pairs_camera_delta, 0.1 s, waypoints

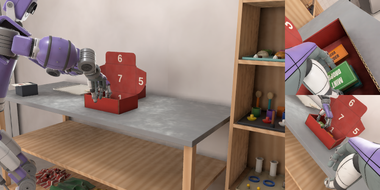R -197 11 1256, 2 93 37, 20 -37 91, 24, tips 15 27 124, 24 67 125, 6 66 125, -10 41 66. L -234 17 1698, 0 98 20, -89 -9 44, 47, tips 14 -11 125, 23 -74 125, 6 -73 125, -10 -43 56. Base. Camera 433, 1 -98 -21

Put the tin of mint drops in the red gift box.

R: position x=+0 y=+0 z=-1 thumb thumb_x=+0 thumb_y=+0 thumb_z=+0 index index_x=-1 index_y=-1 index_z=-1 middle middle_x=-1 middle_y=+1 middle_z=-1 ring ring_x=+0 ring_y=+0 ring_z=+1 | L: position x=-1 y=+13 z=+5 rotation rx=+0.0 ry=-0.4 rz=-0.4 grip=-14 thumb thumb_x=+0 thumb_y=-16 thumb_z=-1 index index_x=-1 index_y=+7 index_z=-1 middle middle_x=+1 middle_y=+8 middle_z=-2 ring ring_x=+0 ring_y=+1 ring_z=+0 | base forward=+0 left=+0 turn_left=+0.0
